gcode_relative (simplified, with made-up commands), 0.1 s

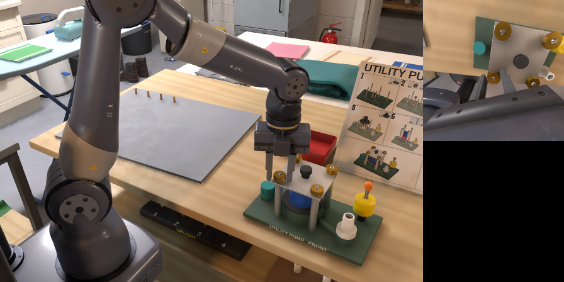R 373 -266 132, 0 0 -100, 40 -91 0, 32. Base. Camera -275 -528 651, 70 47 -53, 54 -84 -4

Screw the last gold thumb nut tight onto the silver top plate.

G91 G1 X-0.1 Y0.1 Z-0.6 A0.0 B0.0 C12.7 S32.1
